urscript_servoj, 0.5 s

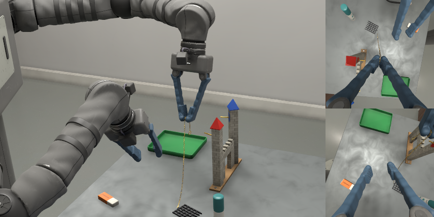R joints 44 46 -49 126 -140 89 -52, 470 -90 132, 25 51 -82, 97 -8 25, 40. L joints 91 14 -89 72 -106 100 -89, 574 -31 198, -12 -26 -96, -90 44 0, 0. Camera 604 -1285 806, -7 90 -42, 100 4 -6
servoj([0.7630, 0.8085, -0.8542, 2.1925, -2.4358, 1.5565, -0.9008]) # right
rq_move(173) # right
servoj([1.5941, 0.2435, -1.5498, 1.2551, -1.8444, 1.7403, -1.5618]) # left
rq_move(255) # left

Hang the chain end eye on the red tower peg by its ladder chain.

servoj([0.7621, 0.8090, -0.8534, 2.1926, -2.4352, 1.5554, -0.9011]) # right
servoj([1.6643, 0.1366, -1.6203, 1.1327, -1.8859, 1.7972, -1.6001]) # left
